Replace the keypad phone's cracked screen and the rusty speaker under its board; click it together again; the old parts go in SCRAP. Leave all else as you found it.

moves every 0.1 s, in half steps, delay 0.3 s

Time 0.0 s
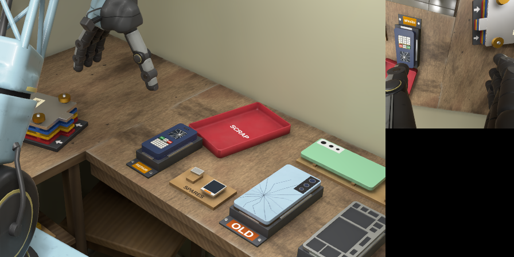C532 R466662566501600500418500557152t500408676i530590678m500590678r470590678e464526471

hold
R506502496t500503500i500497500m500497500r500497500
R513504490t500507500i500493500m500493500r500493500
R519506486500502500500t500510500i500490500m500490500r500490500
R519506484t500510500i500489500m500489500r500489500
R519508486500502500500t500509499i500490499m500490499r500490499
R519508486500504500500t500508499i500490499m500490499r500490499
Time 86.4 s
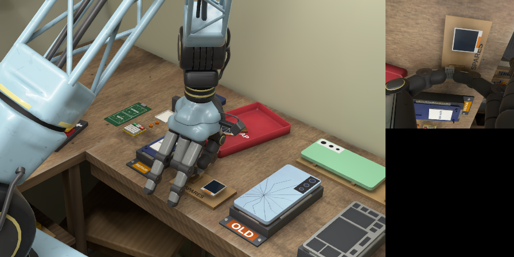C532 R510698522500600498438499421010t500482658i530613666m500515660r470613667e508537453

R501480498i500496503r500497502
R501484498
R500492500
hold
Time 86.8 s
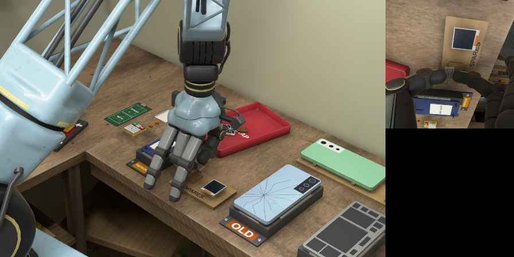C532 R510694522500600498438499421010t500482658i530607670m500515660r470613666e508535451

hold
Rr500498501
R499488508
R493470523500502500500
R485466548501506498500r500498501
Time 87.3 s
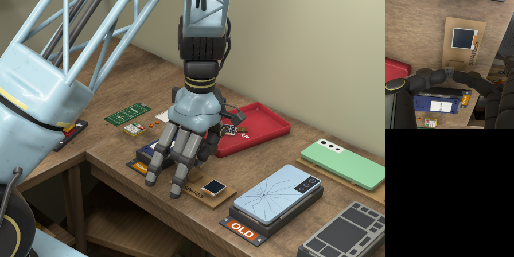C532 R510693522500600498438499421010t500482658i530606671m500515660r470610669e507534450

R477480579503510499500
R471498598502512501500
R470504600502512501500
R473512582503510499500
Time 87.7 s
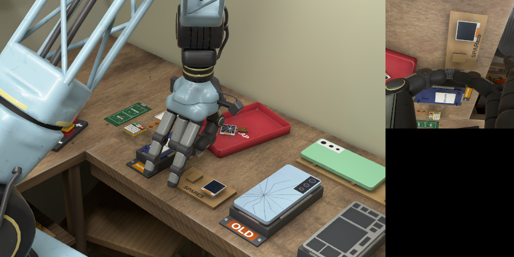C532 R509688527500600499437499423010t500482658i530606671m500515660r470607670e505533451

R483524553
R493526527
R499516508
hold
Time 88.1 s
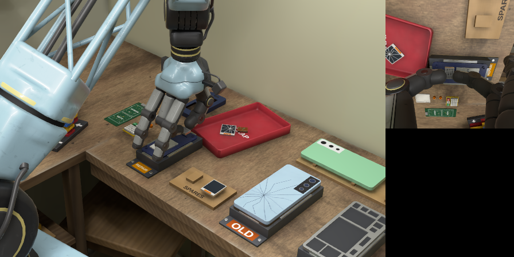C532 R502689549500600500430500429010t500482658i530606671m500515660r470606671e503541465

hold
hold
R500506500500502500500
R500512500
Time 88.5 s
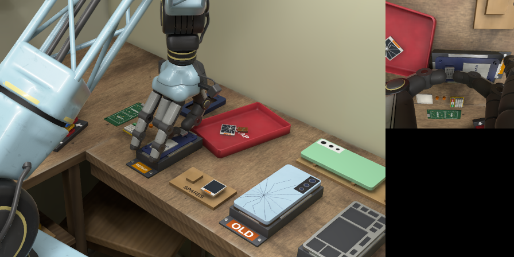C532 R501692551501600500430501429010t500482658i530606671m500515660r470606671e503542467

R500512500
R500506500
R501504498501500498500
hold
